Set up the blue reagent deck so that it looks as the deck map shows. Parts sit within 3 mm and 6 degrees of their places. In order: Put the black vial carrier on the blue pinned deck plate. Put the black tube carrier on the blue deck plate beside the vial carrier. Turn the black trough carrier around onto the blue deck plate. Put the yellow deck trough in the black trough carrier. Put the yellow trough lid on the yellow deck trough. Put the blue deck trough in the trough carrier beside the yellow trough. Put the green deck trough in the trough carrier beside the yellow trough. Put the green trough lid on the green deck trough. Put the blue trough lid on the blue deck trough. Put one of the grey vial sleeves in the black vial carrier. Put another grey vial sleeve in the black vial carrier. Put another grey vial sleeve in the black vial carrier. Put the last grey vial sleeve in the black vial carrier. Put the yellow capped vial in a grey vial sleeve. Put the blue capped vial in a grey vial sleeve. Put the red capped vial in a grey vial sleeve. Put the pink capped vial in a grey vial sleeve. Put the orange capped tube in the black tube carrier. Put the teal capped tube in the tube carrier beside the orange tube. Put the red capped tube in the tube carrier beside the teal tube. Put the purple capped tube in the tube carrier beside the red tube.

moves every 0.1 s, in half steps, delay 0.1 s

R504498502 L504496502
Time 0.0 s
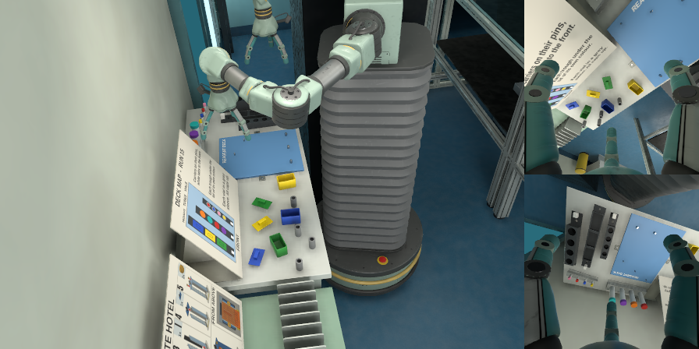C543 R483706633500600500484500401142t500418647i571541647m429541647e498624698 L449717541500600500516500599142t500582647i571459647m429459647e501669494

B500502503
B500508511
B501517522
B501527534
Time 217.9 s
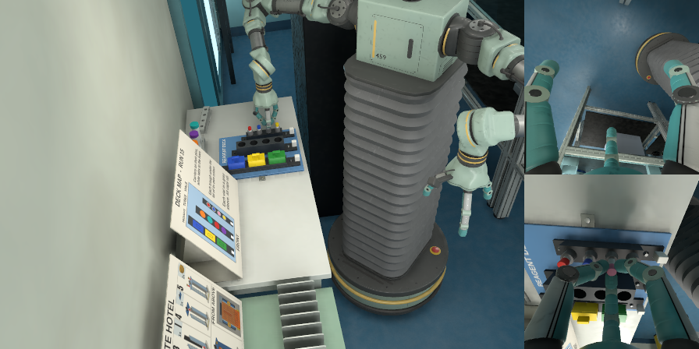C543 R476764608499600498593500462009t500487646i511506646m490505647e477672672 L597717442500600500424500565142t500582647i571459647m429459647e664669462

R502512502
R502508502
hold
hold
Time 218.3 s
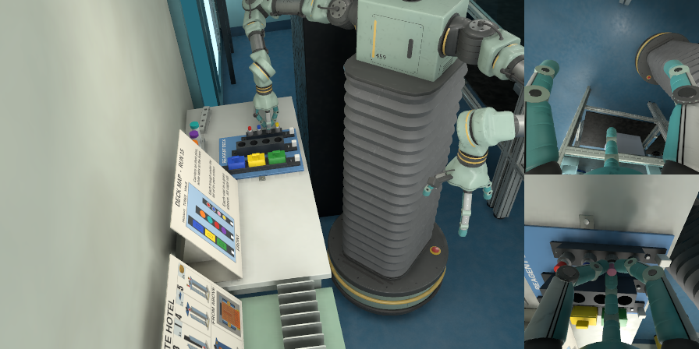C543 R476766608499600498593501462009t500487646i511506646m490505647e477673671 L597717442500600500424500565142t500582647i571459647m429459647e664669462

hold
hold
Ri493497497m507496496
hold
R502500502
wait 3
R500498502t500502499i496498498m503498498
R500496502t500501500i499500500m501500500
Rt500499500i501501500m499501500
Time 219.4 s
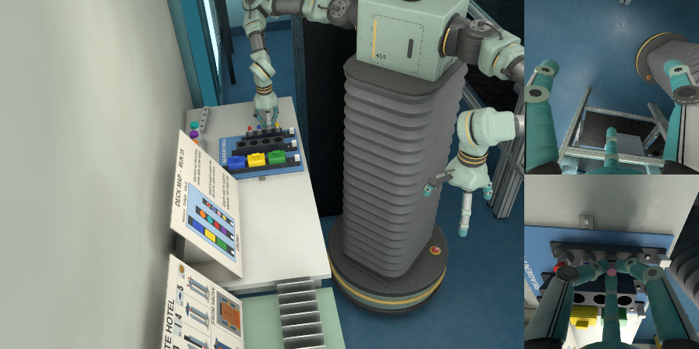C543 R476766608499600498593501462010t500487646i512507646m489505647e477673671 L597717442500600500424500565142t500582647i571459647m429459647e664669462

R502492502t500497500i503501500m498501500
R502480502t500496500i503502500m497502500
R498460500t500492500i507504500m492505500
R485430494500498500500t500488500i510506500m488507500
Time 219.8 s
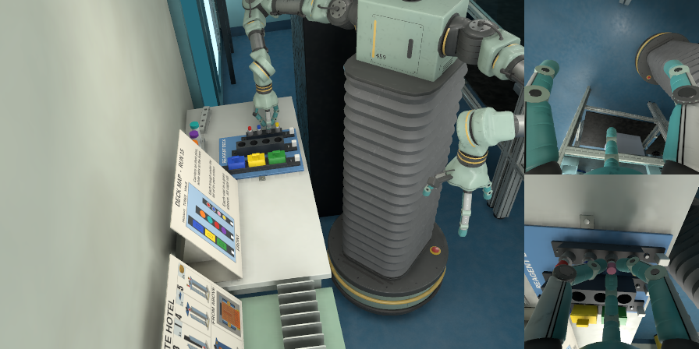C543 R476764608499600498593500462016t500483646i515508647m487507647e477673672 L597717442500600500424500565142t500582647i571459647m429459647e664669462

R466406484500494500500
R438400469500490500500
R416414458502484500500
R395444446502480500500
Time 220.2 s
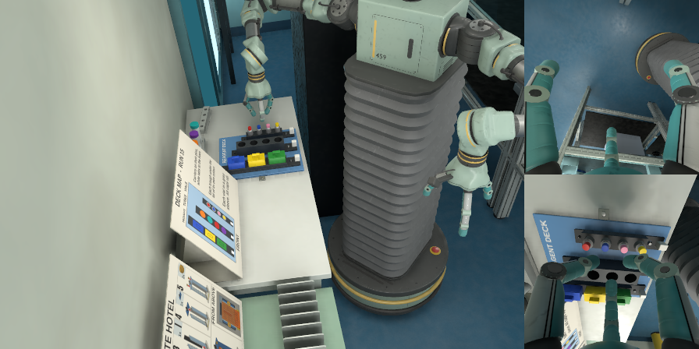C543 R469749605498600498594501466039t500472646i523514647m476513647e477668673 L597716442500600500424500565142t500582647i571459647m429459647e664669462

R386470441502476498500
R380488440502474498500e460556422
R378496440502472500500
R378496441500472502500
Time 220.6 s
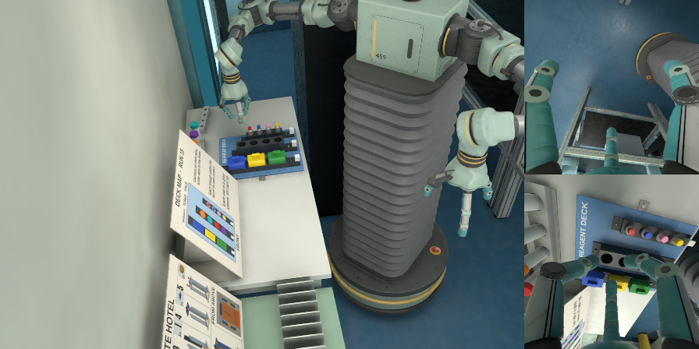C543 R448744595501600499598499480040t500472646i524514647m475514647e472676664 L597717442500600500424500565142t500582647i571459647m429459647e664669462

R380498440500472502500
R380498440500474502500
R380498440502476504500
R388498445502478504500
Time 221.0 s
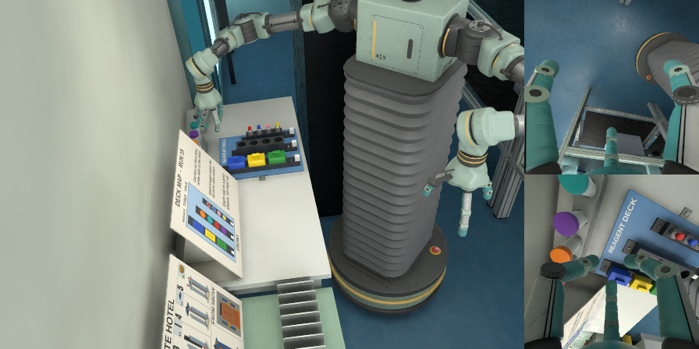C543 R426744584501600499600499497040t500472646i524514647m475514647e466684646 L597716442500600500424500565142t500582647i571459647m429459647e664669462

R403498451502482504500
R434500468
R464504482500494504500
R486514498
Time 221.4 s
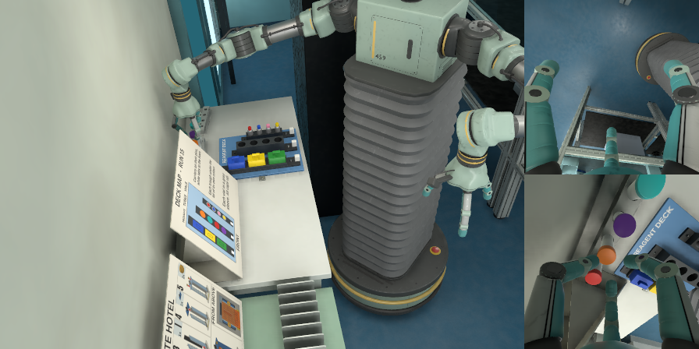C543 R410744576501600500600499507040t500472646i524514647m475514647e462687625 L597717442500600500424500565142t500582647i571459647m429459647e664669462

R496522502
R500520502
hold
R502500500
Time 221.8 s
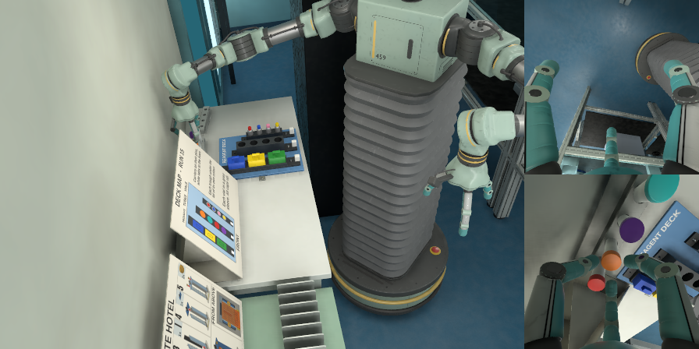C543 R409747575500600500600500508040t500472646i524514647m475514647e462688622 L597716442500600500424500565142t500582647i571459647m429459647e664669462

hold
hold
hold
hold
R504496503
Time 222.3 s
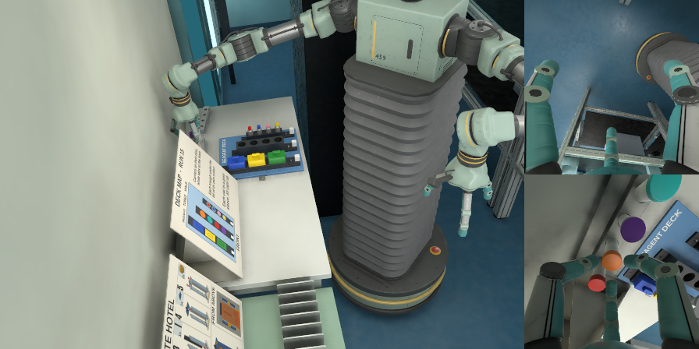C543 R409748575500600500600500508040t500472646i524514647m475514647e462688622 L597717442500600500424500565142t500582647i571459647m429459647e664669462

hold
hold
hold
R502502502
R502510500500500498500
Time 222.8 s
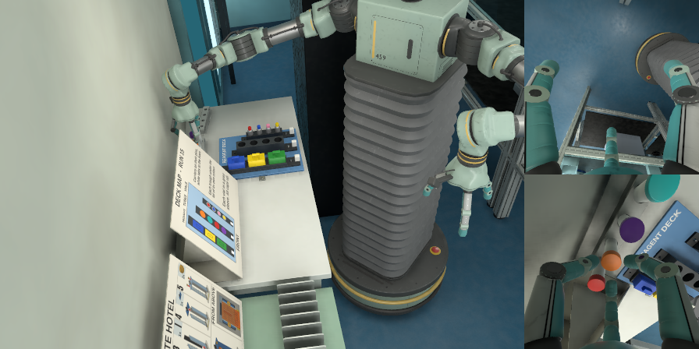C543 R409748575500600500600500508040t500472646i524514647m475514647e462688622 L597717442500600500424500565142t500582647i571459647m429459647e664669462

R504524500
R504534500
R502532502
R502524502
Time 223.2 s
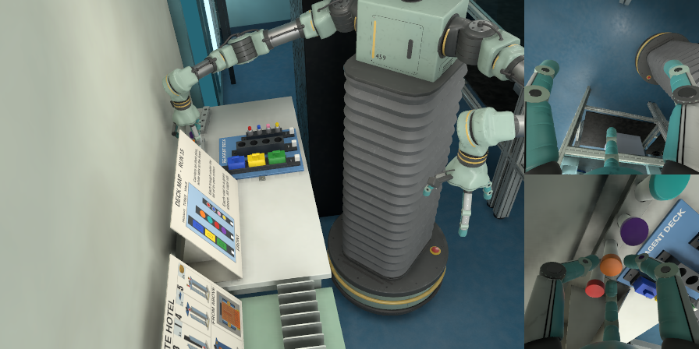C543 R409752575501600500600499508040t500472646i524514647m475514647e463690621 L597717442500600500424500565142t500582647i571459647m429459647e664669462

hold
hold
hold
Rt500504500i496498500m505498500
Rm505497500
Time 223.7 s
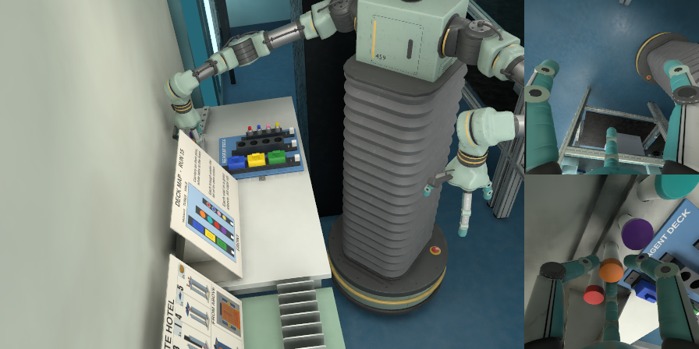C543 R409755575501600500600499508040t500472646i524514647m475514647e463692620 L597717442500600500424500565142t500582647i571459647m429459647e664669462

Rt500505500i495497500m505497500
Rt500504500i495497500m505497500
Rt500499500i498499500m501499499
Rt500503499i496497498m506497497
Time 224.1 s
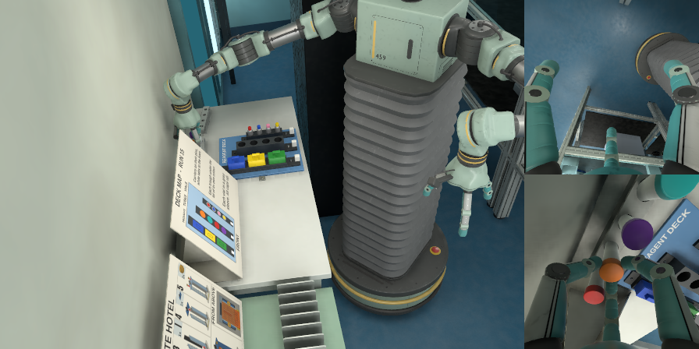C543 R409755575501600500600499508030t500476647i520511647m480512648e463692620 L597717442500600500424500565142t500582647i571459647m429459647e664669462

R502498502t500507497i492495495m510495495
Ri492496496
R502494502t500506498i493497497m507496497
R502482502t500505498
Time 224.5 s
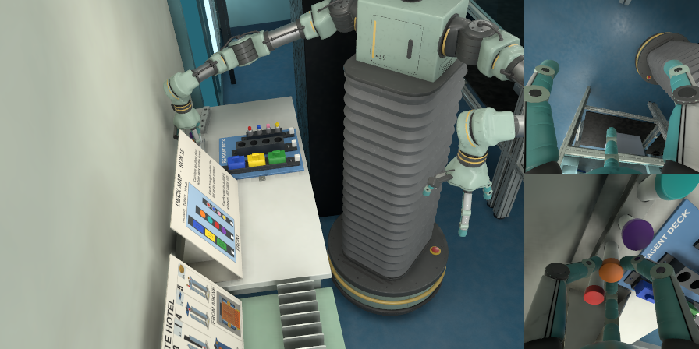C543 R409755575501600500600499508029t500477646i519511646m481511646e463692620 L597717442500600500424500565142t500582647i571459647m429459647e664669462

R504462501
R508428503
R521402505
R546398514500498500500
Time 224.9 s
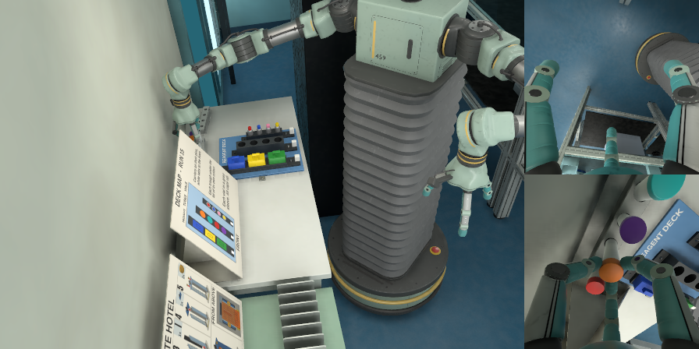C543 R410748575501600500600499508029t500477646i519511646m481511646e463690622 L597717442500600500424500565142t500582647i571459647m429459647e664669462

R575414521500496500500
R604446529500496500500t500506498i492496497m508495497
R623472535500494500500t500507497i491496496m509494496
R634492538500494498500t500508497i491495496m510494496
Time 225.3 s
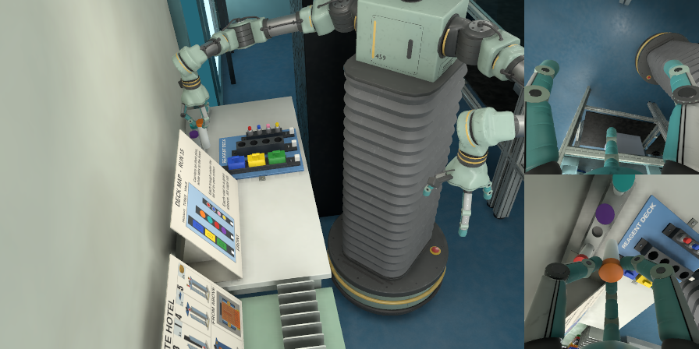C543 R423734579499600500599501510029t500477646i519511646m481511647e462683634 L597716442500600500424500565142t500582647i571459647m429459647e664669462

R634500538500494498500
R619508534500494498500
R600516526
R566528516
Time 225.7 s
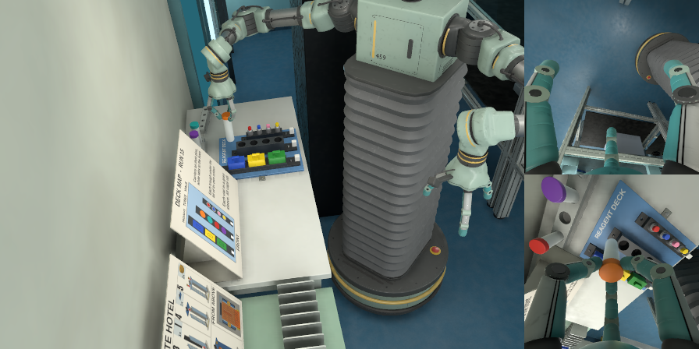C543 R445734585498600500599502514028t500477646i519511646m481511647e466679651 L597716442500600500424500565142t500582647i571459647m429459647e664669462

R537534509
R515526504t500506498i492496497m509494496
Rt500505498i494497497m506495497
hold
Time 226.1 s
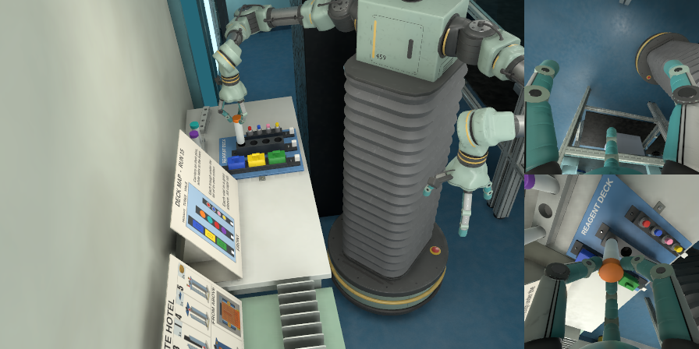C543 R451739586499600500599501514029t500477646i519511646m481511647e468680655 L597717442500600500424500565142t500582647i571459647m429459647e664669462

hold
Ri494497498m507496497
hold
R502498504498500500500
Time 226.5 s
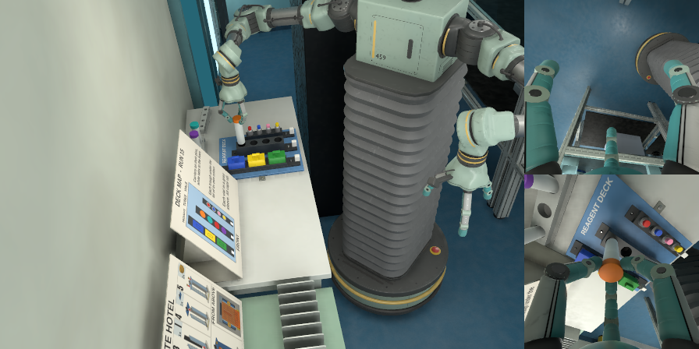C543 R451739586500600500599500514029t500477646i519511646m480511647e468680655 L597717442500600500424500565142t500582647i571459647m429459647e664669462

R500502504
R500506504
R502508502
R502508502
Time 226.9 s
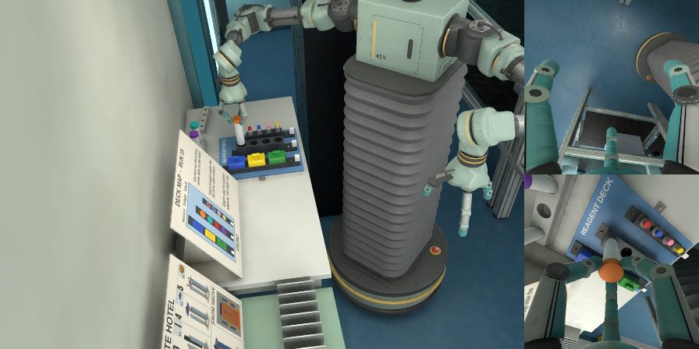C543 R451740586499600499599501514029t500477646i519511646m480511647e468680655 L597717442500600500424500565142t500582647i571459647m429459647e664669462

R502510502t500506498i493496497m508495497
R502510502
R502512502i492496497
R502510502
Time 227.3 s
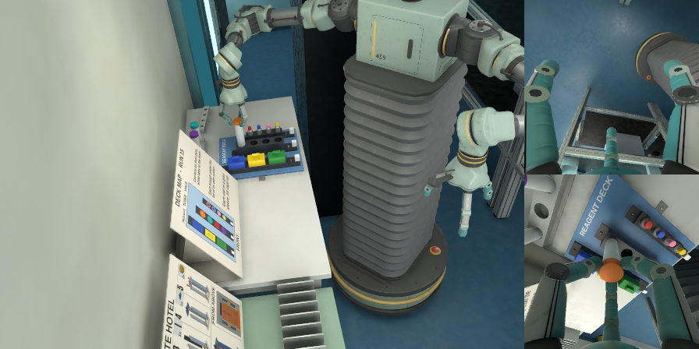C543 R451743586500600499599501514029t500477646i519511646m481511647e469680655 L597717442500600500424500565142t500582647i571459647m429459647e664669462

R502510502
R502510502498500500500m508494496
R502512502
R500512502
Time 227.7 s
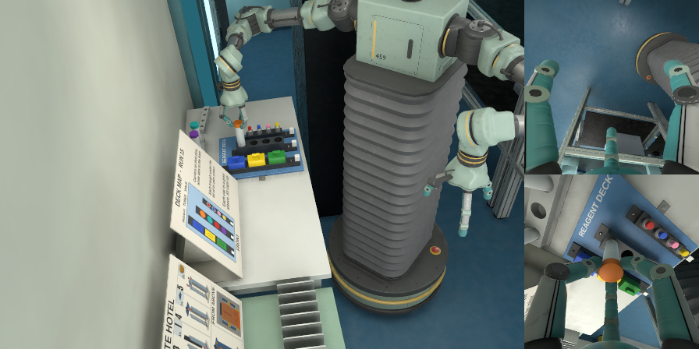C543 R451745586500600499599501514029t500477646i519511646m480511647e469681655 L597717442500600500424500565142t500582647i571459647m429459647e664669462

R502510502
R502510502
R502510502
R502510502
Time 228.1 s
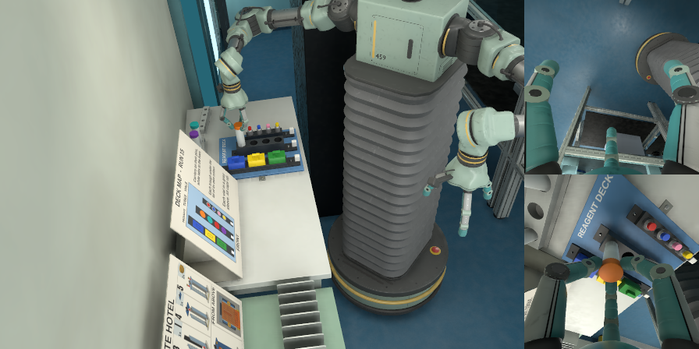C543 R451748586500600499599501514029t500477646i519511646m480510647e469682656 L597717442500600500424500565142t500582647i571459647m429459647e664669462

R502510502
R502510502t500507497i492495497m509495496
R502510502
R500510502t500508497m510495496
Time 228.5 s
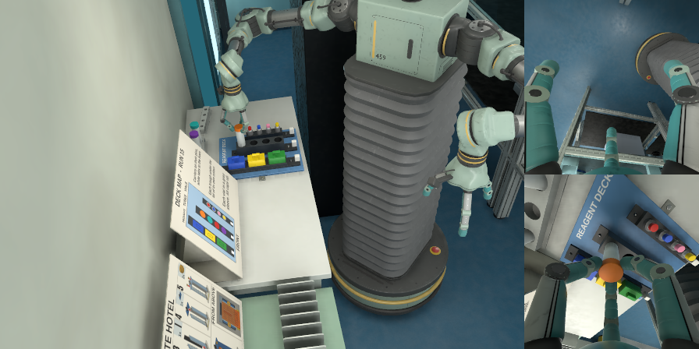C543 R451750586500600499599501514029t500477646i519511646m480511647e469683655 L597717442500600500424500565142t500582647i571459647m429459647e664669462

R502510502
hold
Rt500506498i493496497m508494497
Rt500505498i494497497m506495497
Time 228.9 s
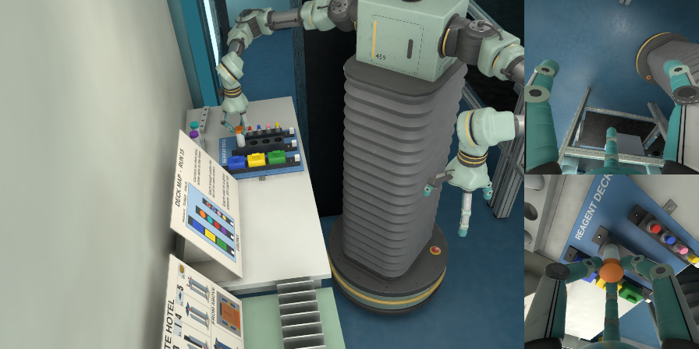C543 R451752586500600499599501514029t500477646i519511647m481511647e469684655 L597717442500600500424500565142t500582647i571459647m429459647e664669462

hold
hold
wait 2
R500500500
hold
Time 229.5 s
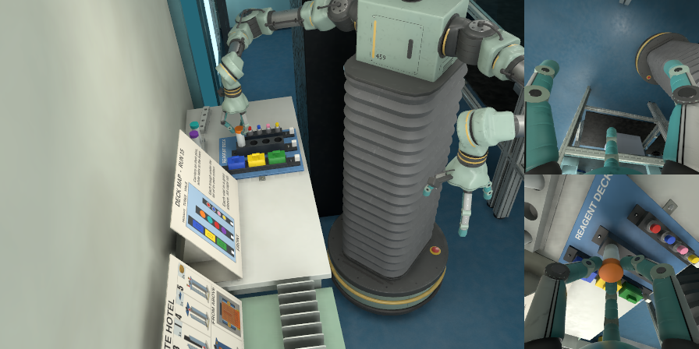C543 R451752586500600499599501514029t500477646i519511646m480511647e469684655 L597717442500600500424500565142t500582647i571459647m429459647e664669462

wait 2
Rt500505498i495497498m506496497
R500496502t500502499i498499499m502499499
Rt500499500i501500500m499500500
R502492502t500498500i502501500m498501500
R502482502t500497500i503502500m497502500
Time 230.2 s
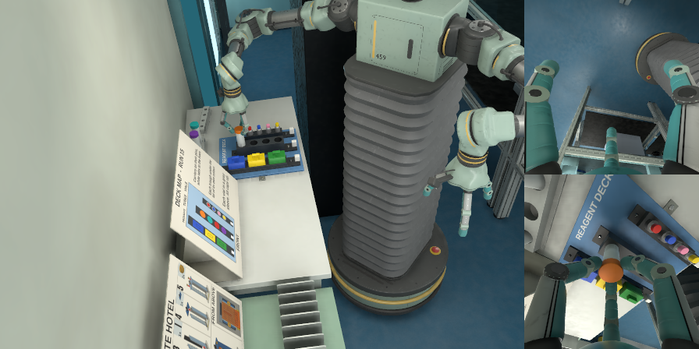C543 R451752586500600499599501514031t500476646i520511646m479511647e469684655 L597717442500600500424500565142t500582647i571459647m429459647e664669462

R500468502t500497500
R489454505t500499500i502501500m497502500
R473448511t500499500i502501500
R444460523500502500500m499501500
